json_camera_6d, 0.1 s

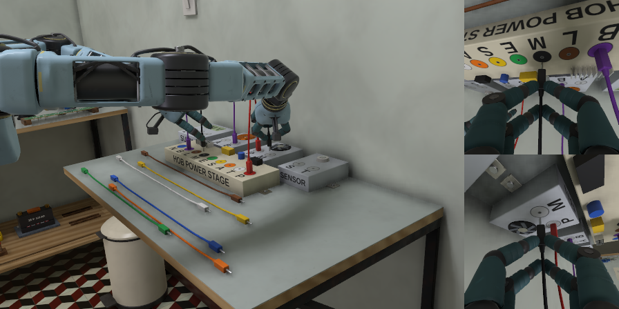R 94 -62 1142, -2 44 90, -100 5 -5, 4, tips 18 -10 129, 19 11 130, -19 5 128, -19 -4 128. L -75 -63 1175, 72 54 43, -37 -23 90, 4, tips 19 10 129, 19 -11 130, -19 -5 128, -19 5 128. Base. Camera 1199, -7 -95 -30
{"right": {"position": [0.094, -0.062, 1.142], "rotation": [0.067, 0.896, -0.438, -0.998, 0.051, -0.047], "gripper": 0.004, "thumb": [0.018, -0.010, 0.129], "index": [0.019, 0.011, 0.130], "middle": [-0.019, 0.005, 0.128], "ring": [-0.019, -0.004, 0.128]}, "left": {"position": [-0.075, -0.063, 1.175], "rotation": [-0.588, 0.808, -0.038, -0.370, -0.227, 0.901], "gripper": 0.004, "thumb": [0.019, 0.010, 0.129], "index": [0.019, -0.011, 0.130], "middle": [-0.019, -0.005, 0.128], "ring": [-0.019, 0.005, 0.128]}, "base": [0.000, 0.000, 0.000]}

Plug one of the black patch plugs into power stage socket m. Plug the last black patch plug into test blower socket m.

{"right": {"position": [0.096, -0.056, 1.142], "rotation": [0.057, 0.898, -0.437, -0.997, 0.033, -0.063], "gripper": 0.000, "thumb": [0.018, 0.018, 0.111], "index": [0.019, -0.033, 0.092], "middle": [-0.019, -0.031, 0.096], "ring": [-0.019, 0.032, 0.096]}, "left": {"position": [-0.074, -0.056, 1.176], "rotation": [-0.590, 0.806, -0.034, -0.364, -0.228, 0.903], "gripper": 0.000, "thumb": [0.019, -0.019, 0.111], "index": [0.019, 0.033, 0.091], "middle": [-0.019, 0.032, 0.095], "ring": [-0.019, -0.032, 0.096]}, "base": [0.000, 0.000, 0.000]}
